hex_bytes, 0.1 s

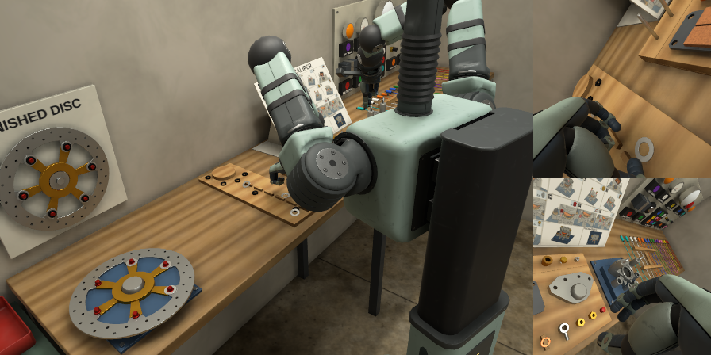R 283 439 1227, 0 100 0, 31 0 95, 23, tips 13 21 104, 20 58 105, 5 57 105, -9 34 55. L 6 624 1042, 0 100 -1, 62 -1 -78, 24, tips 13 -14 91, 14 -65 91, 5 -37 62, -8 -34 55. Base. Camera 1511, -4 49 87, 100 8 0

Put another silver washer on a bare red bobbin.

800800800800800800B60800800800800800800800800800800800800804802823800800800B5D800800800800800800800800800800800800800800800
